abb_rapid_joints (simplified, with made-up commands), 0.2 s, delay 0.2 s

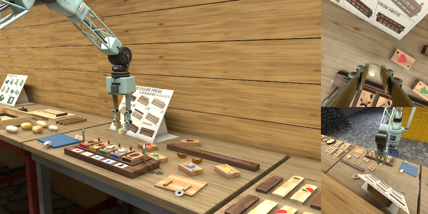R joints -5 52 75 0 52 -9, 974 84 953, 1 0 -100, 24 -97 0, 40. Torso joints 146. Base. Camera -4 -1063 1306, 73 66 -17, 67 -74 -1
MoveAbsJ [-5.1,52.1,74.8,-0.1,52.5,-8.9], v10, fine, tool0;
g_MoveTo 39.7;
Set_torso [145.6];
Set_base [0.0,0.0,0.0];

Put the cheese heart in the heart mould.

MoveAbsJ [-6.2,48.6,81.2,0.2,49.9,-42.3], v150, fine, tool0;
g_MoveTo 37.6;
